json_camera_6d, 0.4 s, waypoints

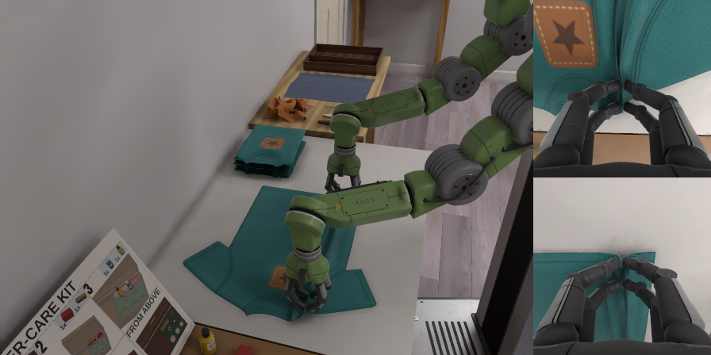R 224 53 1454, 5 82 57, 95 14 -27, 1, tips 18 -9 145, 18 8 144, -18 8 144, -18 -7 145. L 95 285 1139, 5 82 58, 95 14 -28, 0, tips 19 8 144, 18 -8 144, -18 -8 144, -18 9 144. Base. Camera 916, -5 -82 -57
{"right": {"position": [0.224, 0.053, 1.454], "rotation": [0.302, -0.556, 0.775, 0.952, 0.137, -0.273], "gripper": 0.001, "thumb": [0.018, -0.009, 0.145], "index": [0.018, 0.008, 0.144], "middle": [-0.018, 0.008, 0.144], "ring": [-0.018, -0.007, 0.145]}, "left": {"position": [0.095, 0.285, 1.139], "rotation": [0.309, -0.561, 0.768, 0.949, 0.138, -0.282], "gripper": 0.000, "thumb": [0.019, 0.008, 0.144], "index": [0.018, -0.008, 0.144], "middle": [-0.018, -0.008, 0.144], "ring": [-0.018, 0.009, 0.144]}, "base": [0.000, 0.000, 0.000]}

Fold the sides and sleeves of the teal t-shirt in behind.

{"right": {"position": [0.215, 0.027, 1.440], "rotation": [0.311, -0.555, 0.772, 0.949, 0.141, -0.281], "gripper": 0.000, "thumb": [0.018, 0.021, 0.125], "index": [0.018, -0.032, 0.114], "middle": [-0.018, -0.032, 0.114], "ring": [-0.018, 0.032, 0.114]}, "left": {"position": [0.086, 0.258, 1.123], "rotation": [0.309, -0.554, 0.773, 0.950, 0.139, -0.281], "gripper": 0.000, "thumb": [0.019, -0.021, 0.125], "index": [0.018, 0.032, 0.113], "middle": [-0.018, 0.032, 0.114], "ring": [-0.018, -0.032, 0.115]}, "base": [0.000, 0.000, 0.000]}
